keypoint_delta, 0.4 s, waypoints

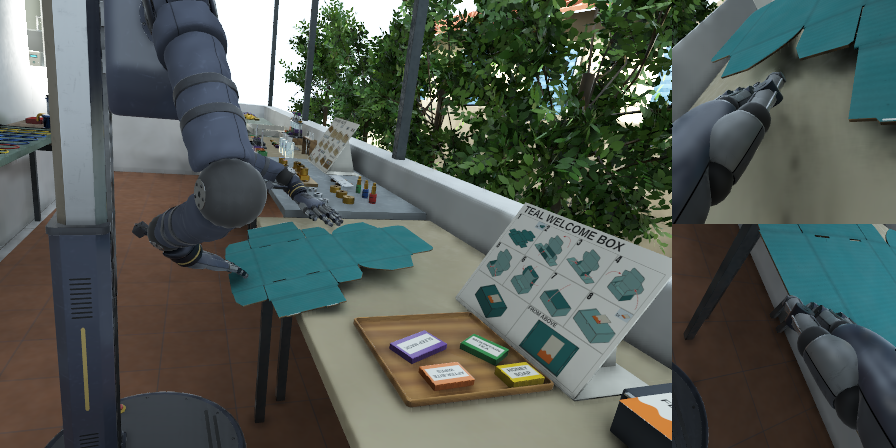R -248 475 933, 4 100 8, 47 -9 88, 30, tips 55 104 74, 26 144 97, 5 154 101, -18 145 97, -40 122 85. L -26 448 1404, 25 94 -23, -70 34 62, 28, tips 55 -104 75, 26 -141 100, 4 -153 102, -18 -145 97, -40 -122 86. Base. Camera 1234, 3 28 96, 99 -11 0

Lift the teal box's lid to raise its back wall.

R500505500502499503498500496t500500500m500499502l500500500 L527521506503498496501497495t500500501i500498496m500500500r500500500l500500500 B500500500
